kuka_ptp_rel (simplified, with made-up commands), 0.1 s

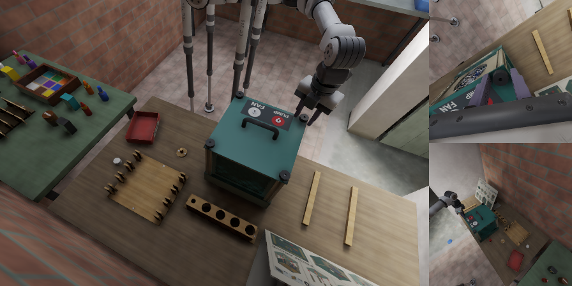R joints -97 102 93 73 78 91 -137, 548 532 250, 0 0 -100, 33 95 0, 38. Torso joints 670. Base. Camera 1061 455 748, -50 -22 -84, -44 90 3

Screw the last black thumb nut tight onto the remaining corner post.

GRIP(21.9)
